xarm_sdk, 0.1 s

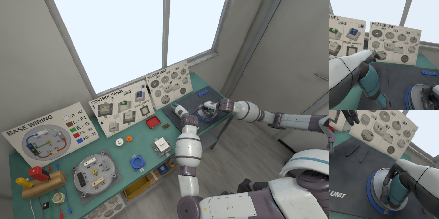R 637 -49 54, 0 1 -100, 98 -18 0, 0, tips 24 44 133, 27 69 136, 9 54 86. L 711 122 129, 16 -62 -77, -97 -25 0, 119, tips 21 42 132, 30 -157 133, 6 -157 134. Base. Camera 242 690 1034, 49 -39 -78, -58 -81 3
right.set_servo_cartesian([637.3, -49.0, 53.6, 179.9, -0.4, 79.7])
right.set_gripper_position(0)
right.move_thumb(23.8, 44.2, 133.4)
right.move_index(27.4, 69.3, 135.7)
right.move_middle(9.0, 54.0, 85.8)
left.set_servo_cartesian([711.1, 122.2, 128.9, -180.0, -39.8, -75.6])
left.set_gripper_position(850)
left.move_thumb(21.5, 41.7, 132.5)
left.move_index(30.0, -157.4, 133.0)
left.move_middle(5.7, -157.4, 134.0)
base.move(0.0, 0.0, 0.0)

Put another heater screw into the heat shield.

right.set_servo_cartesian([637.4, -49.1, 53.6, 179.9, -0.4, 79.7])
right.set_gripper_position(43)
right.move_thumb(23.8, 38.5, 133.4)
right.move_index(26.4, 76.8, 135.7)
right.move_middle(9.0, 54.0, 90.5)
left.set_gripper_position(847)
left.move_thumb(21.5, 41.8, 132.4)
left.move_index(29.9, -156.8, 133.1)
left.move_middle(5.8, -157.3, 133.8)
base.move(-0.1, -0.1, 0.0)
